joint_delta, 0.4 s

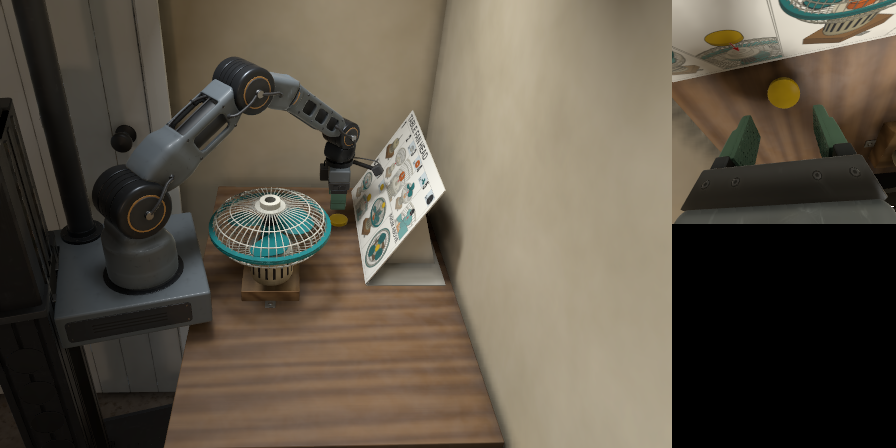R joints -25 51 78 0 51 41, 559 231 83, 0 -1 -100, -27 -96 1, 66. Torso joints 543. Base. Camera 96 -1012 901, 29 77 -56, 95 -32 5

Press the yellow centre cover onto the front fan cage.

R501523501500473500500
